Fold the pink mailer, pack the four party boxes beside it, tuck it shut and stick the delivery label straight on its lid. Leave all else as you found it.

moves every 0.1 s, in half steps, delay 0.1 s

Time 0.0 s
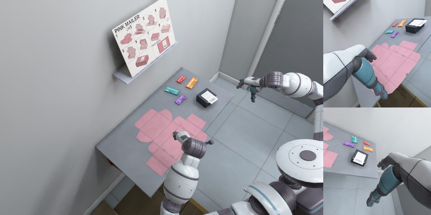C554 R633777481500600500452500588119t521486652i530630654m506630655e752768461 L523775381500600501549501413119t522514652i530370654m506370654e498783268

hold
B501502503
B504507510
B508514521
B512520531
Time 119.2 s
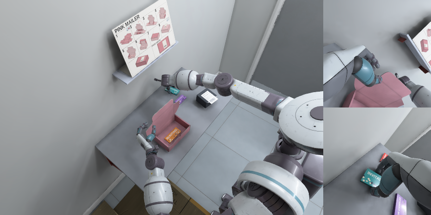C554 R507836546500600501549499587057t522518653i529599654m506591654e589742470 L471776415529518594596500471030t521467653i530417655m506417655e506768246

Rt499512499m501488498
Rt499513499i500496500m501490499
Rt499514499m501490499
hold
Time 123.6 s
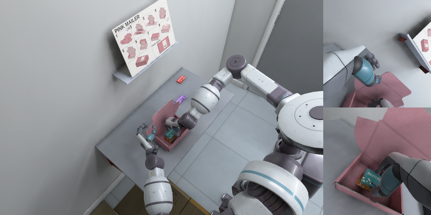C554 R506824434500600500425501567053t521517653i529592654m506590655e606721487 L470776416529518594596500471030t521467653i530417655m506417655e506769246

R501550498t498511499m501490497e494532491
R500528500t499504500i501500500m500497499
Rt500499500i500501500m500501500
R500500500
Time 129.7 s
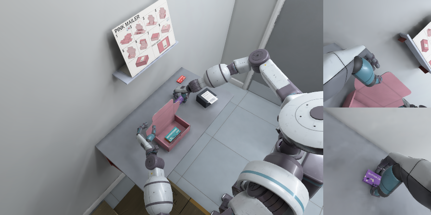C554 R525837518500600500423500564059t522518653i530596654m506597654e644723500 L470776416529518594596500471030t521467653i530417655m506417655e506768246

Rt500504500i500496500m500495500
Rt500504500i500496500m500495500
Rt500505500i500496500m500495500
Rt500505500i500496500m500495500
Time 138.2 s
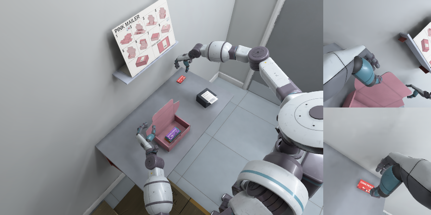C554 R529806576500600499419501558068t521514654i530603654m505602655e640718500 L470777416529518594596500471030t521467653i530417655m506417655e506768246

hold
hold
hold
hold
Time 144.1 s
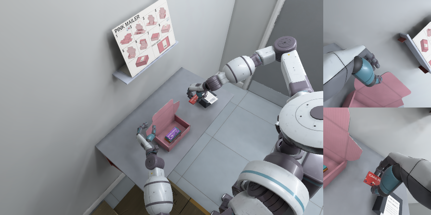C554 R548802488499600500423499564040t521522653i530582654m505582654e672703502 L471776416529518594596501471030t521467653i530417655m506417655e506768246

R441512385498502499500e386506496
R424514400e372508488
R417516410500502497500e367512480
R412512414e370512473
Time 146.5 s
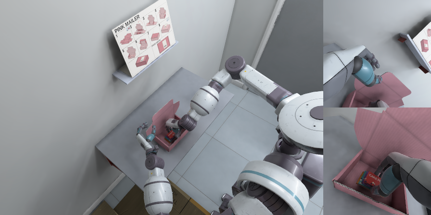C554 R506827435500600500426500568042t521521653i530583655m505582655e604722485 L470776416529518594596500471030t521467653i530417655m506417655e506768246

Rt500500499i500501500m500502500
Rt500498500i500503500m500504500
Rt500495500i500509500m500510500
Ri500509500m500514500
Rt500499500m500508500
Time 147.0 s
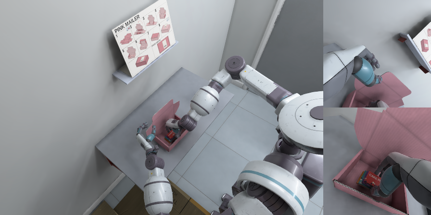C554 R507828434500600500426500568049t521518653i530587655m505587654e604722485 L470777416529518594596500471030t521467653i530417655m506417655e506768246

Rt500502500m500502500
Rt500504500
Rt500504500
Rt500504500
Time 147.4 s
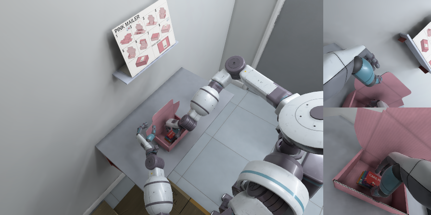C554 R507827435500600500426500568055t521518653i530594655m505594654e604722485 L470776416529518594596500471030t521467653i530417655m506417655e506768246

hold
hold
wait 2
R500498500
hold
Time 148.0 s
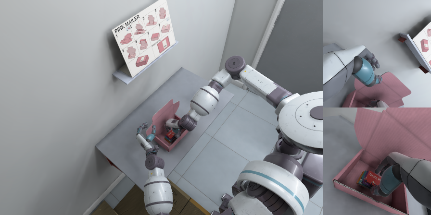C554 R507827435500600500426500568052t521521653i530594655m505594654e604722485 L470776416529518594596500471030t521467653i530417655m506417655e506768246

hold
hold
R503466500i500499500
R507434497t500505500i500496500m500499500e510458510
R517432493t500501500i500498500e515454510
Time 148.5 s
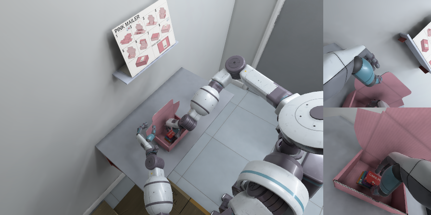C554 R507827434501600500426501567052t521521653i530594655m505594654e605721486 L470777416529518594596500471030t521467653i530417655m506417655e506768246

R531458487t500503500i500496500m500496500e518472510
R540480484t500504500i500497500m500496500e518488510
R546494483t500504500i500495500m500496500e518496510
R549502483t500504500i500496500m500496500e518500510
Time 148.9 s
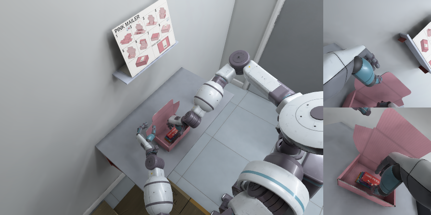C554 R511814432500600500426500568046t521524653i530590655m505592654e609714488 L470776415529518594596500471030t521467653i530417655m506417655e506768246

R543502484t500503500i500496500m500496500e514502508
R535518485t500503500i500496500m500496500e508512503
R524536490t500504500i500496500m500496500e502524501
R511552495t500504500i500496500m500496500e495534497
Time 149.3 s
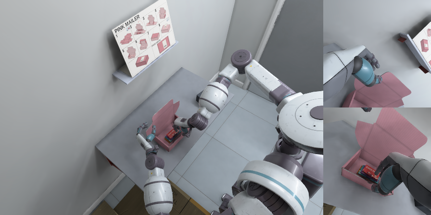C554 R522816428500600500426500567035t522529653i530584655m505586654e612715490 L471776416529518594596500471030t521467653i530417655m506417655e506768246

R501558498t500504500m500496500e492536494
R499540502t500504500
R500514500t500505499i500496499
Rt500509498i500493498m500498499
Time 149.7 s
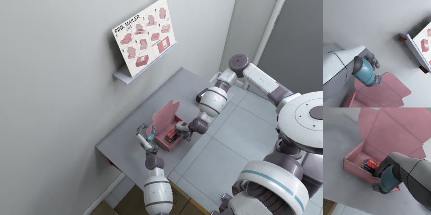C554 R523826428501600500426501567027t522534653i530580655m506581654e611722489 L470777416529518594596500471030t521467653i530417655m506417655e506768246

Rt500501500i500499500m500498500
Rt500501501i500498501m500496501
Rt499500501
Rt500503500i500496500m500496500
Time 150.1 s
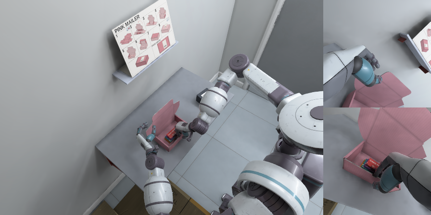C554 R523826428500600500426500568019t522539652i530576654m506579654e611722489 L471776416529518594596500471030t521467653i530417655m506417655e506768246

Rt500504500i500495500m500494500
Rt500504500i500495500
Rt500503500i500495500m500495500
Rt500504500i500494500m500494500
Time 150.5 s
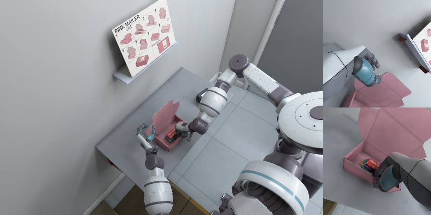C554 R523826428500600500426500567010t522542653i530571655m506573655e611722489 L470776416529518594596500471030t521467653i530417655m506417655e506768246

Rt500504500i500495500m500494500
Ri500497500m500495500
Rt500504500i500500499
Rt501509497i499492497m501496498
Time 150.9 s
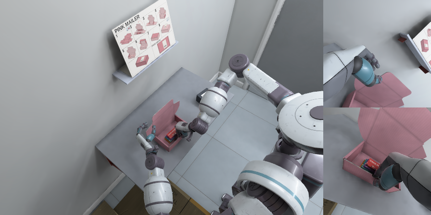C554 R523826428500600500426500568001t522545653i530567655m505567655e611722489 L470776416529518594596500471030t521467653i530417655m506417655e506768246

Rt502519493i499485494m501493496
Rt503527488i499480491m501490494
Ri499481492
Rt503527489i498481492m500490495 L501500506t501498500i500502500m500502500
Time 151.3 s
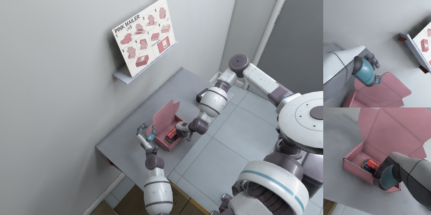C554 R523826428500600500426500567000t522547653i530565654m506566655e611722489 L470777416529518594596500471030t521467653i530417655m506417655e506768246

R500504500 L507504532m500501500
R500508500 L513510558t501493499i500505499m500503499
L517514566500500503500t500498500i500502500m500503500
L515508555501500508500t500498500i500503500m500501500
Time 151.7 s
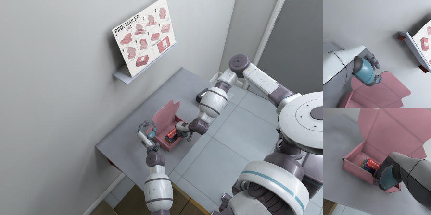C554 R523826428500600500426500568000t522547653i530564655m505565654e611722489 L472777422529517594596500471025t522465653i530420655m506419654e505772252

R500508500 L510502531507504522500t501490498i500508498m500504499
L505496511512506535500t500499500i500503500m500502500
L506496499514508546500t499498500i500501500m500504500
L507496497517510553500t500499500i500501500m500501500
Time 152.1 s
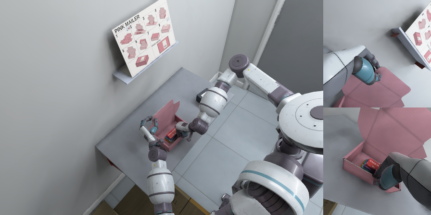C554 R523826428500600500426500568000t522547653i530564655m505565654e611722489 L475778430529518594593516468013t522458652i530427654m506422654e509782260

L508498496521512561500t501490498i500507498m500503499
L512500494522512567500t500502501i500500501m500501501
L514502490522512569500t499503501i500498501m500499501e580592556
L514504490524512570500t499499500i500502499m500501500
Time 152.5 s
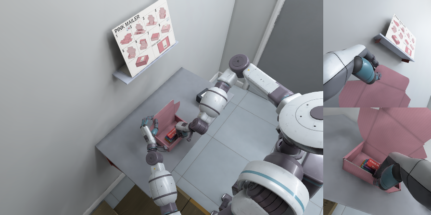C554 R523826428500600500426500568000t522547653i530564655m505565654e611722489 L477777429529518594574559466009t523455652i530427654m506425654e522799265

L513512492522514569500t500493498i500505498
L513512495522514569500t499494498i500505498
L513516495521514571500i500506499m500502500
L512518496521514571500t496496499
